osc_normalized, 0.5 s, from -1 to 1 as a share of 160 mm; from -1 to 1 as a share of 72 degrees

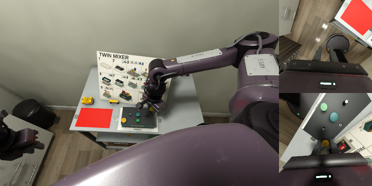R 354 -206 78, 0 0 -100, 94 33 0, 30. L 341 302 192, 0 0 -100, 1 -100 0, 24. Base. Head -24 57. Camera 119 -27 687, 50 -22 -84, -40 -92 0

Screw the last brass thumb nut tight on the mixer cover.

[-0.003, 0.005, 0.004, 0.001, 0.003, 0.829, 0.45, 0.000, 0.000, 0.000, 0.000, 0.000, 0.000, 0.56, 0.000, 0.000, 0.000, 0.000, 0.000]
